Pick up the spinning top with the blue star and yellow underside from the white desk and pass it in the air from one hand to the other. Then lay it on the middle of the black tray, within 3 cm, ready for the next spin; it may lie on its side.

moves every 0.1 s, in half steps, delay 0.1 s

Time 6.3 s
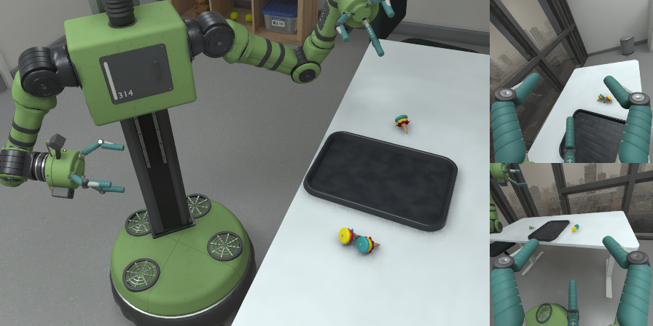C543 R425663420599512494498462408102e334697469 L563616471512516402401500487102e533672539

hold
R500506500 L500506500
R500518500e500518500 L500518500e500518500
R500536500e500536500 L500536500e500536500
R500552500e500550502 L500552500e500552500
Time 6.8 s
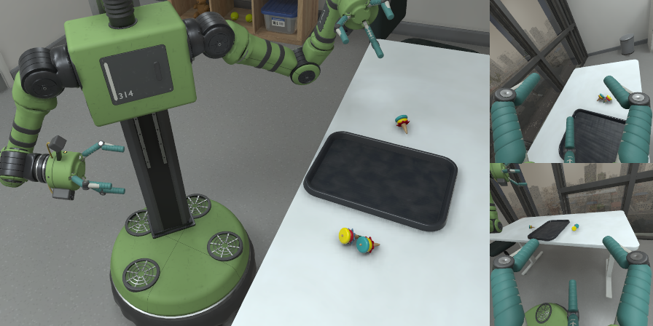C543 R425665420599512494498462408102e334698469 L563618471512516402401500487102e533673539

R500560500e502552508 L502562500e496558499
R500558500e502552508 L500558500e496556499
R500552500e500550502 L500552500e498550500
R500548500e500548498 L500546500e502546500
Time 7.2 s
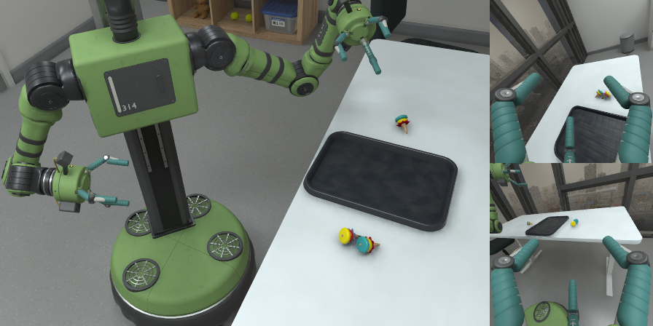C543 R425676420599511494498462408102e334707470 L563629471512516402401500487102e532683539

R500544500e499548494 L500542500e504544501
R500532500e497544488 L500532500e508534500
R500516500
hold
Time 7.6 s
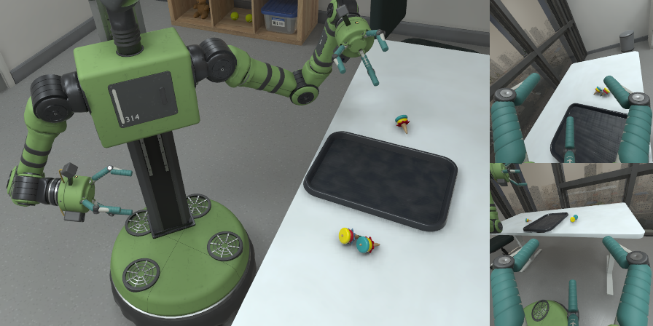C543 R425683420599511494498462408102e334716469 L563636471512516402401500487102e533691539

hold
hold
hold
R527504499493498504460
R555508498483496506460
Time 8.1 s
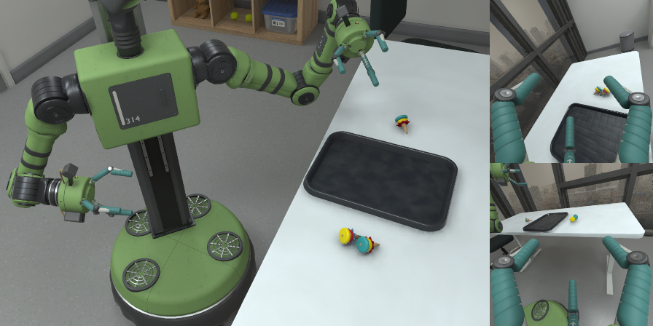C543 R425683420599512494499462408102e334717469 L563636471512516402401500487102e533692539

R586510497474494511460
R604514494469492514467
R618514495465492515500e587512414
R625516495463492518500e603510418
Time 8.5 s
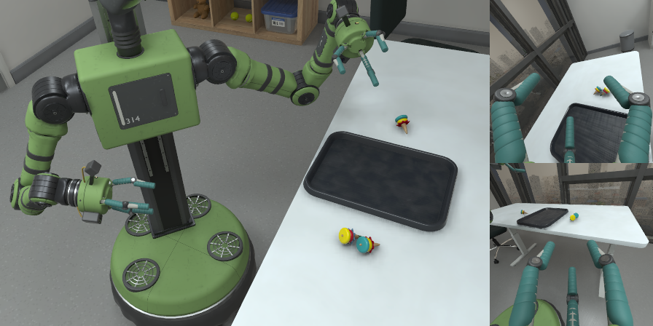C543 R438685419599517495504450414058e340719458 L563636471512516402401500487102e533692539

R629516496461492518500e613506426
R629516496459490519500e613496432
R629516496459490517500
R629516494461490516500
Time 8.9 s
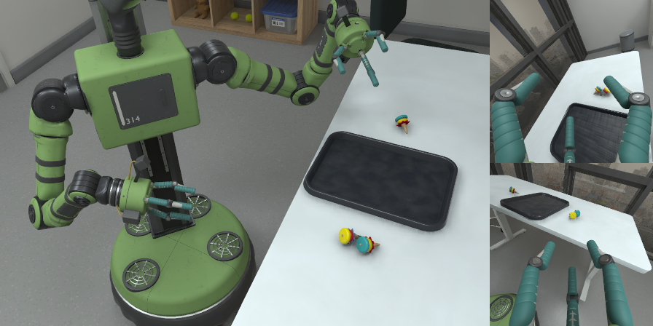C543 R462688418596526496515432428058e360720444 L563636471513516402401500487102e533692539

R629516496461490518500
R629516496461490518500
R631516495459490517500e609462468
R630516494459492517500e608458477
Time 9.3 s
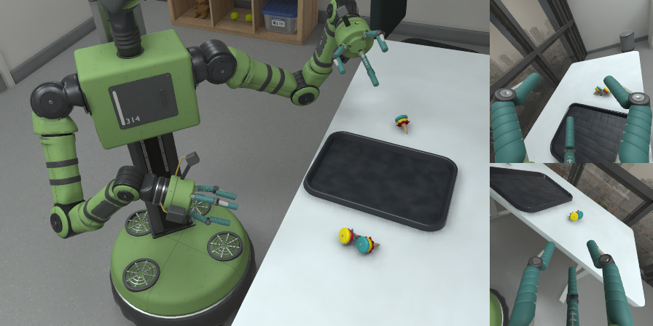C543 R485691418593535495528419448058e380715435 L563636471513516402401500487102e533692539

R629516494459492517500e607452481
R627516495461492518500e603444484
R625516495463490516500e599440491
R619518496465490515500e590430489
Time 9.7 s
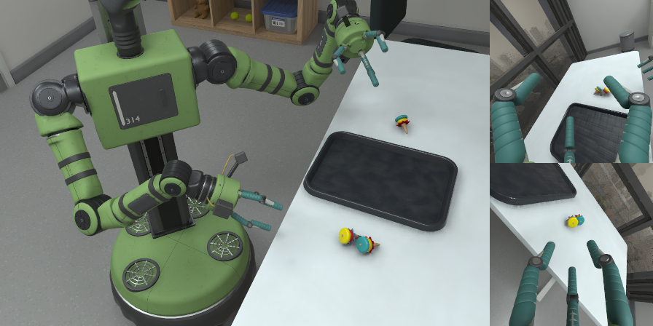C543 R509694416590543490539412472058e399706430 L563636471513516402401500487102e533692539

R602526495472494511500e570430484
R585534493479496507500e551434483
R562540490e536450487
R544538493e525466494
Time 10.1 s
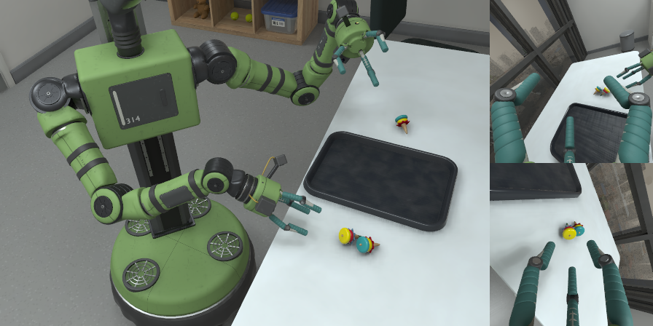C543 R528698415586548486547413490058e413694428 L563636471513516402401500487102e533692539

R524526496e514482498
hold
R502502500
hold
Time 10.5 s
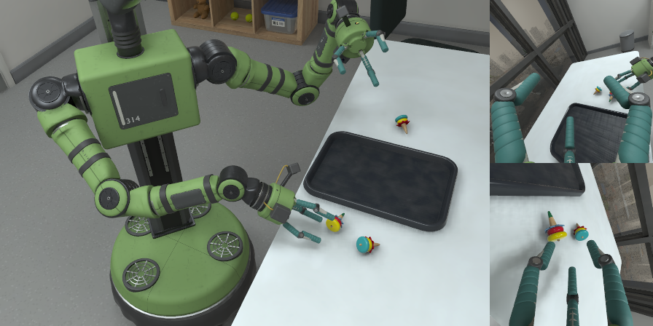C543 R534703414586548485548412492058e416689427 L563636471512516402401500487102e533692539

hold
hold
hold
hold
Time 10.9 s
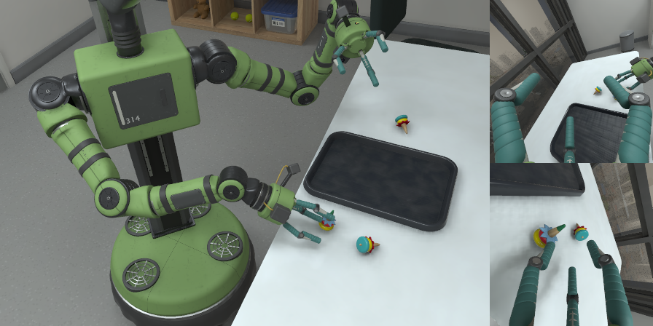C543 R534703414586548485547412492058e416689427 L563636471512516402401500487102e533692539

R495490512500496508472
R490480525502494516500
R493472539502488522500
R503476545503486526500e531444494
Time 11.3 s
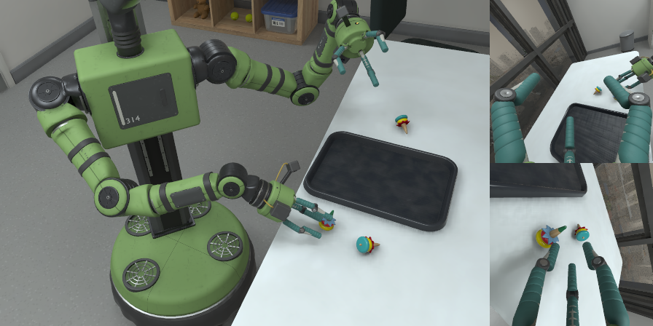C543 R533702416585552487551414492033e417688426 L563636471512516402401500487102e533692539

R512480540503486526500e537436499
R514486531502490522500e536440503
R509492518502494514500
hold
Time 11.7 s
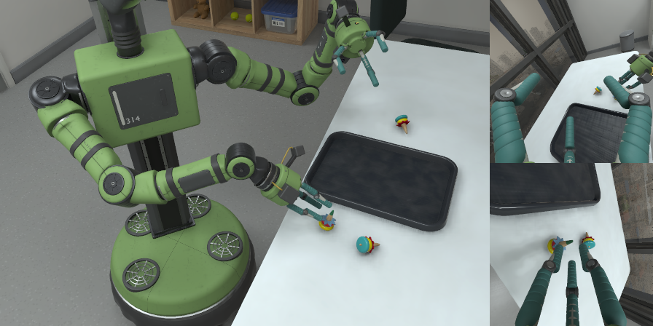C543 R535698423576564494564423496030e423677426 L563636471512516402401500487102e533692539

R500500502
hold
hold
hold
Re495484489
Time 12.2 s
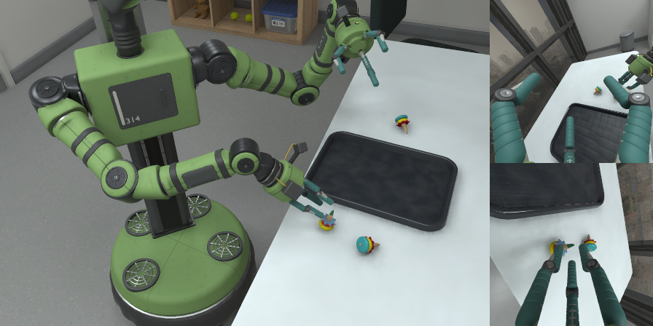C543 R535698424575567495566425496030e424675426 L563636471512516402401500487102e533692539

Re491466480
Re492452475
Re495448479
Re496446483
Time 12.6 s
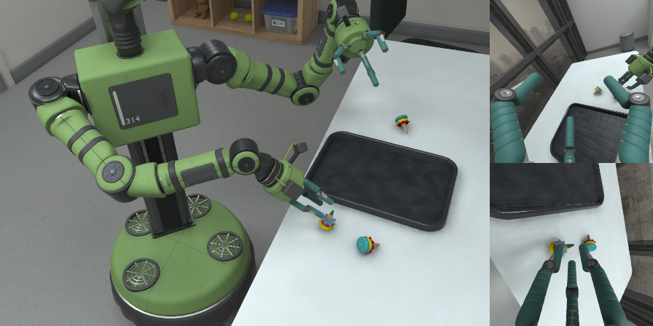C543 R535698424575566495566425496030e423670424 L563636471512516402401500487102e533692539

R504506499e502454491
R514516498
R524524498
R529528499
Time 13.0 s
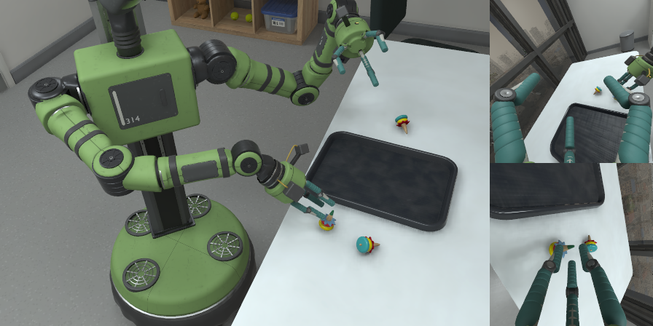C543 R537699424575566495566425496030e424662422 L563636471512516402401500487102e533692539

R527526499
R522522498
R516514498499500502500
R508508500
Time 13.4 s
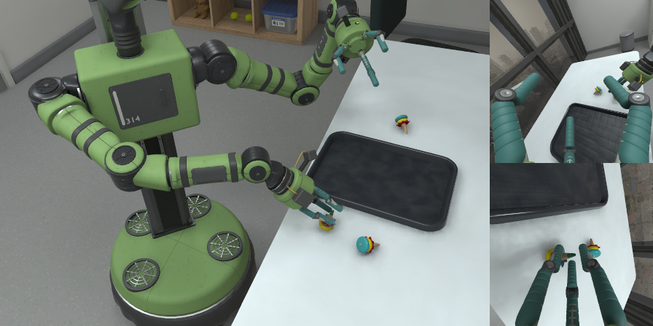C543 R541704424575567495566425496030e428664427 L563636471512516402401500487102e533692539

R502502501500500500500
hold
hold
hold
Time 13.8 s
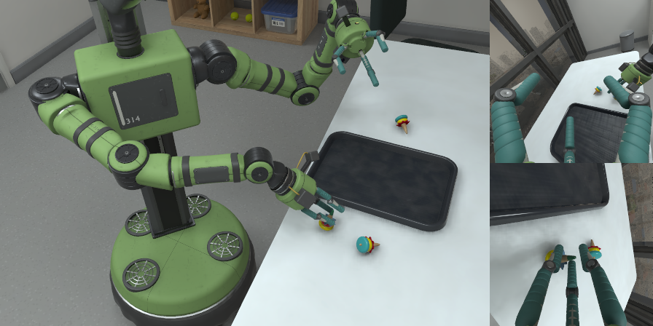C543 R542704424574567495567426497030e430665429 L563636471512516402401500487102e533692539

R500500500500500500470
hold
hold
hold
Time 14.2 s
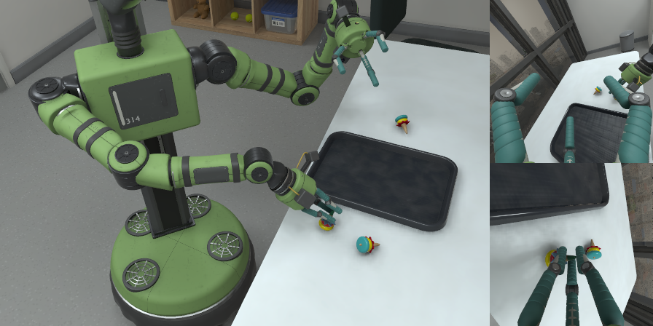C543 R542704424574567495567425497011e430665429 L563636471512516402401500487102e533692539

hold
hold
R498492500
R494476501
R487454499
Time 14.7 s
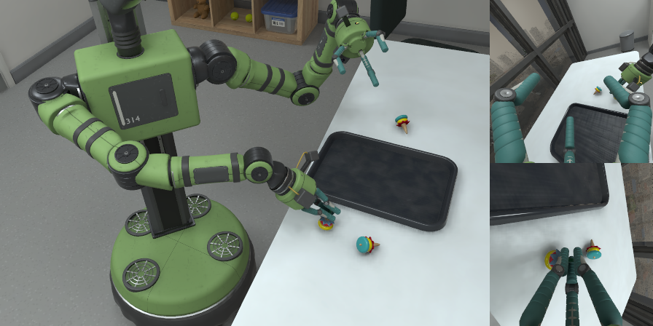C543 R542704424574567495567426497010e429665428 L563636471512516402401500487102e533692539

R478436502
R469432502
R466438503
R469454502
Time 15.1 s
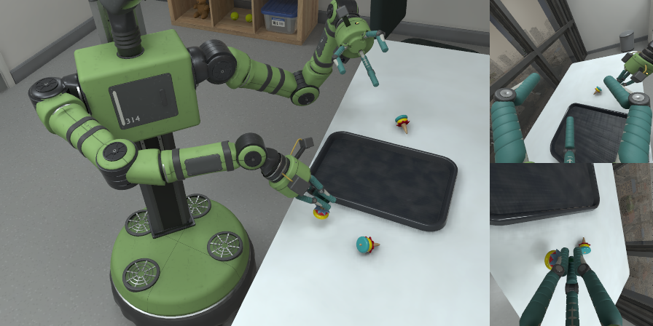C543 R537693424574567495567425497010e426659424 L563636471512516402401500487102e533692539

R484474500
hold
R500500500
hold
hold
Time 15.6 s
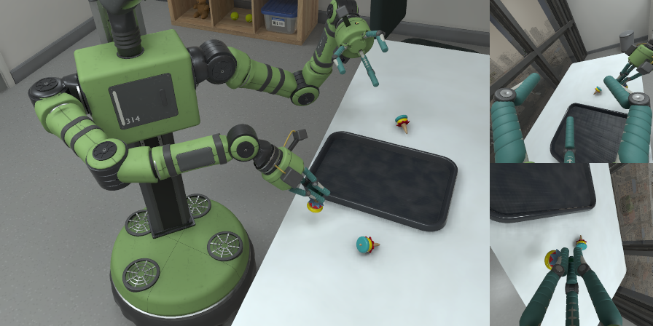C543 R534688424574567495567426496010e423656421 L563636471512516402401500487102e533692539

R500496502514504498500 L495506495502500508460
R501490504528508497500 L489512490504502517460
R499482504546512492500 L482520486505502528460
R500478506556512492500 L477522483506504533463
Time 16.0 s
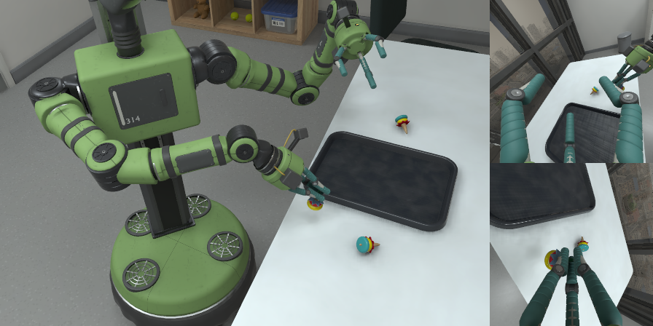C543 R535687425575566500566426486010e422657420 L562637470511518402401493488080e533692539

R498474507563514490500 L472526480507504537500
R500472508567516489500 L472528478508504539500
R500472508569518488500 L472528480508504541500
R500472508569516488500 L472528480508504541500
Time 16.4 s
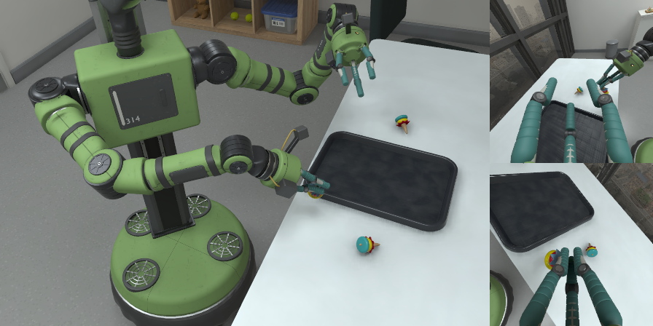C543 R534682426580557518558434452010e420662419 L557642466504524403405471489054e533692540

R500472506569516488500 L472528480508504541500
R500472506569516488500 L472528478508504541500
R500470508569516488500 L472528478508504541500
R500470508567516489500 L472526480508504541500
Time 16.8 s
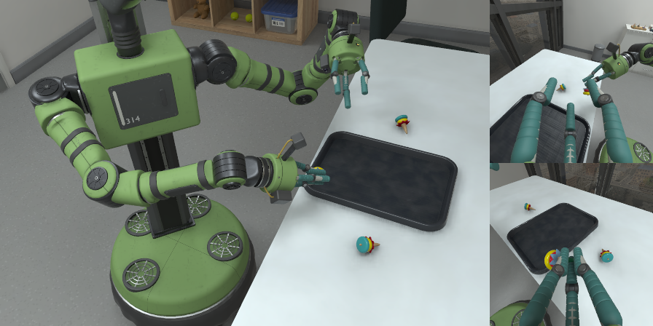C543 R534677428586540531547459422010e418669419 L552647462494529405416447489054e533692540

R500470506568516491500 L472526480508504541500
R499472504568518491500 L472526480508504541500
R499472504567516489500 L472528478508504541500
R499474504565516489500 L472528478508504541500
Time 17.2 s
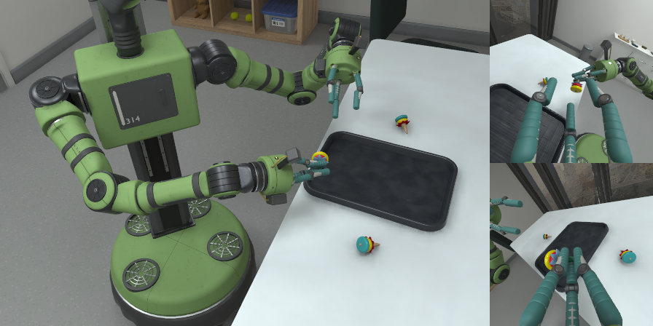C543 R534672429592520534536494407010e416677420 L547652458483532407432428488054e532693541

R499474502557514490500 L472526478508504541500
R499478502549512492500 L473526474507504537500
R499482502540510494500 L471528460506502531500
R500486502531508494500 L469530444504502522500
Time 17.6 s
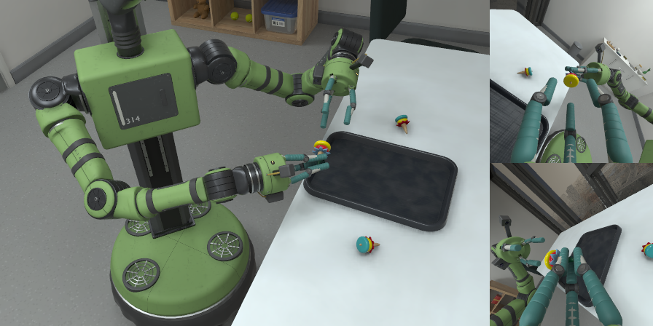C543 R534667429595503531529526408010e413684422 L542657454473531409452414485054e531694541

R500492500520504497500 L472526439501502512500
R500498500 L477520444
L485514456500500502500
L490510468
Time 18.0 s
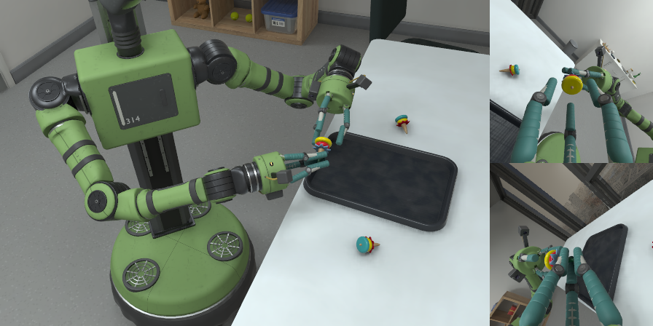C543 R534666429596498528527536411010e413687423 L537662443470530409459410484054e531695539

L495506481
hold
hold
hold
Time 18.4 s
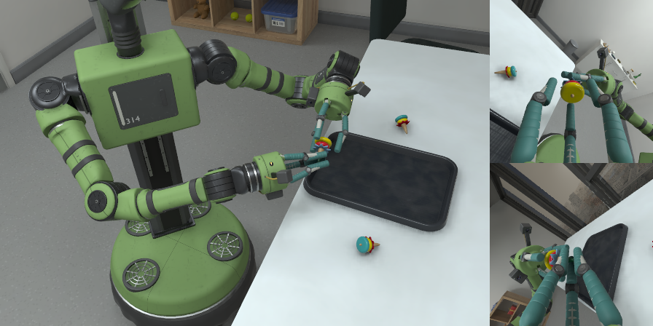C543 R534666429596498528527536411010e413687423 L536663440470530410459410484054e532694538

L500498502500500498464
hold
L500500500
hold
hold
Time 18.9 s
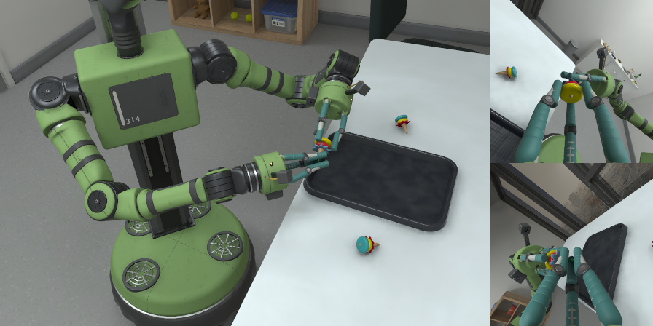C543 R534666429596498528527536411010e413687423 L536663440470530409458410484036e532694538

hold
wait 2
R500498500500500500513
hold
hold
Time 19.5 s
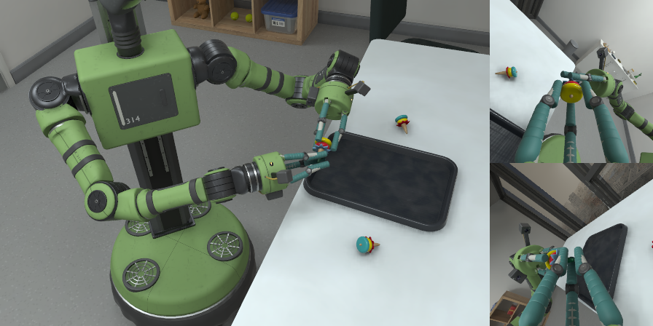C543 R534666429596498528527536411020e413687422 L536663440470530409459410484036e532694538

R500502500
R491502498
R476502494e480512493
R455502487500502502500 L505504505500496502500
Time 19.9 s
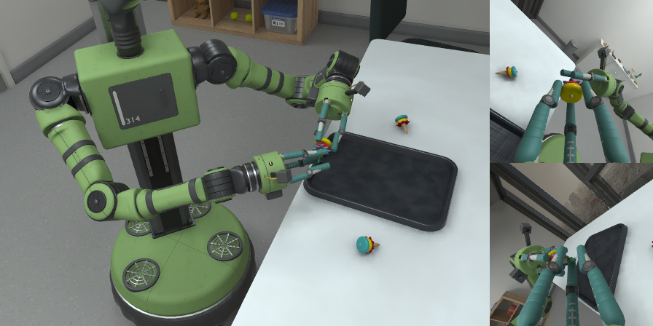C543 R533666429596498528527536411023e412687422 L536663440470530409459410484036e532694538

R437502481499502504500 L515512511501490504500
R426504478497504513500 L528524522504482507500
R426504476493508522500 L540536529504474509500
R435504479491510531500 L553544538507468513500
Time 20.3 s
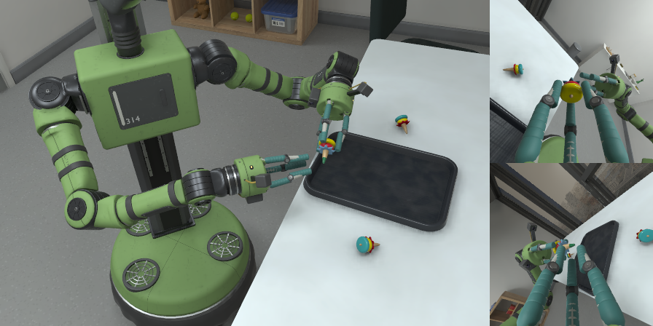C543 R522667426597503526523536410023e402688417 L539666442476530408463409480036e530696539

R450504484490512534500 L561552544508464515500
R464506489490512534500 L566556547508460516500
R470506489491510531500 L568558549508460516500
R475504490493510529500 L568556549508458516500
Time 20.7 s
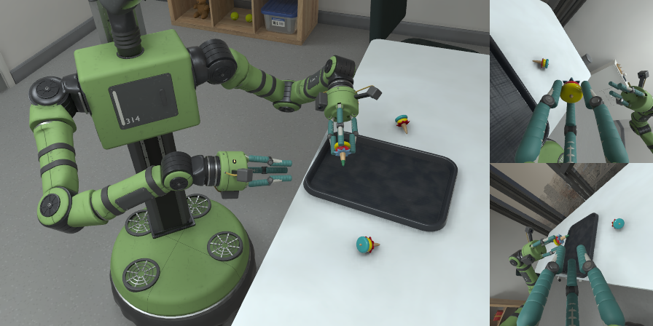C543 R513667423595524518509533406023e393679409 L550675450495533406477408469036e523702545

R477504489494508526500 L568556549510458514500
R480502493495508522500 L568558549510458514500
R484502494496506517500 L568558549508460516500
R489502497497504511500 L566558549508460516500
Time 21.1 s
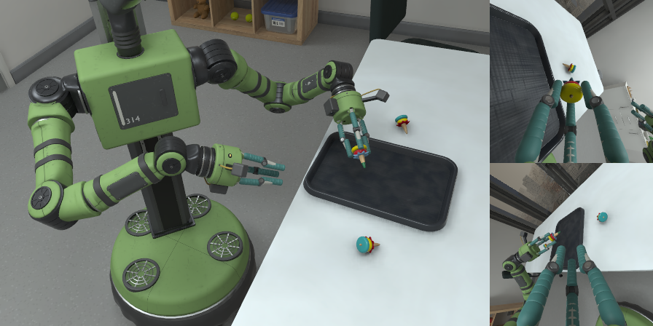C543 R508668421591539511499531405023e392672407 L563686459515539409496408460036e515706549

R495502497498502507500 L564556548508460516500
L558560541507464513500
L551566528507470511500
L536570513504480507500
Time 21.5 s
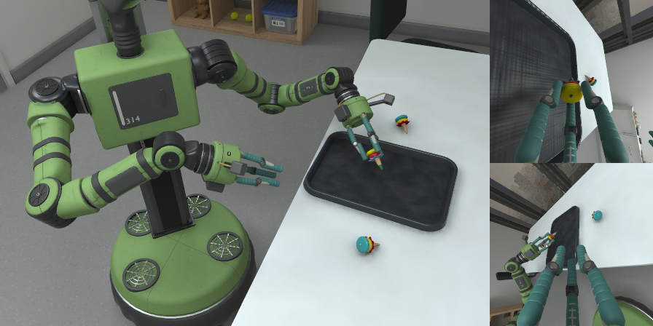C543 R507668420590543509496529404023e392669406 L574696468532545417514411457036e511708551

L523564500
L511552493
L504540491
L502526493
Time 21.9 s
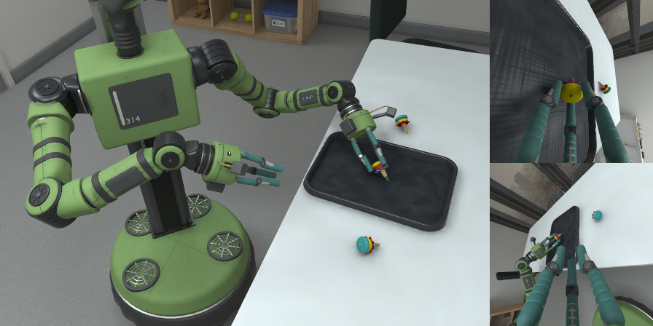C543 R507668420590543509496529404023e392669406 L578708468536547419519412457036e507712550

hold
hold
hold
L500500500500498500512
hold
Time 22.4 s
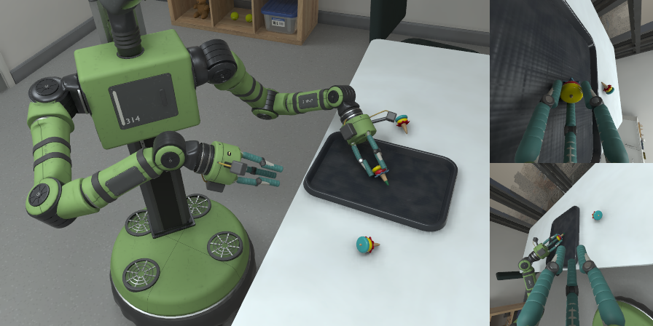C543 R507668420590543509496529404023e392669406 L579710467536547419519412457036e506712549

hold
hold
L499498502
L493490514
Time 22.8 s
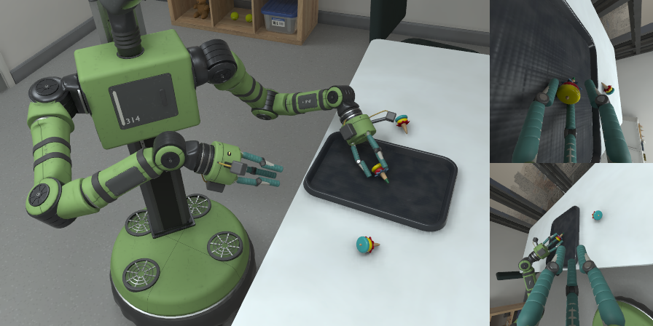C543 R507668420590543509496529404023e392669406 L579710467537547420519412458048e506713549

L485478531
L477460547
L473444556
L472434559
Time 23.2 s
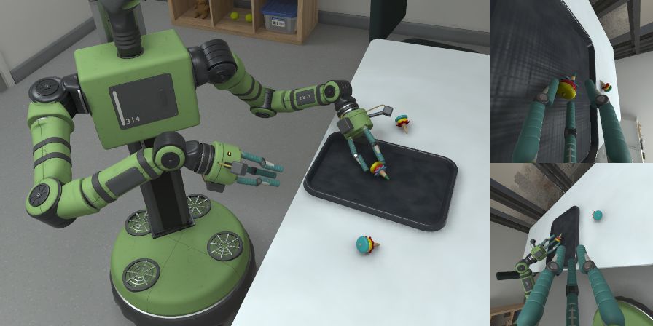C543 R508668420590543510496529404023e392669406 L576706472537547420520412458048e504712552

L475430556
L477432549
L481436540
L485448531
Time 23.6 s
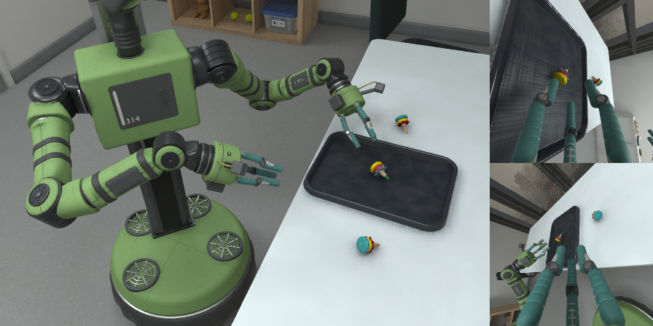C543 R507668420590543510496529404023e392669406 L572694482537547420519412458048e503709558

L489458523500502500500
L495476514
hold
L500498500
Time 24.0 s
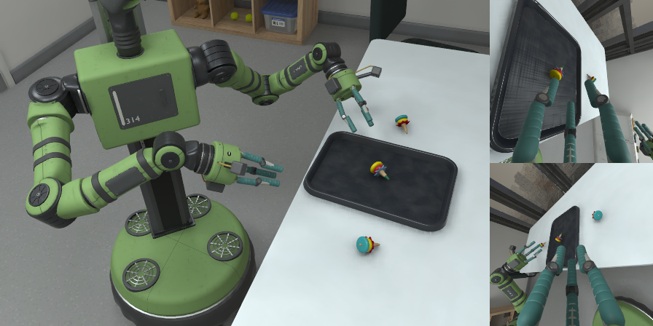C543 R507668421590543510496529404023e392669406 L570686487537547420519412457048e504706561

hold
hold
hold
hold
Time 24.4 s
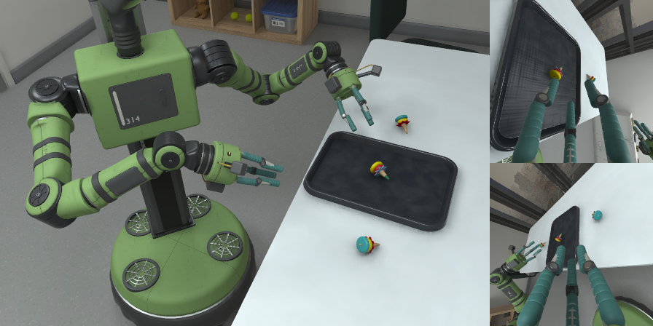C543 R507668420590543509496529404023e392669406 L570686487536547419519412457048e505706561

hold
hold
hold
hold
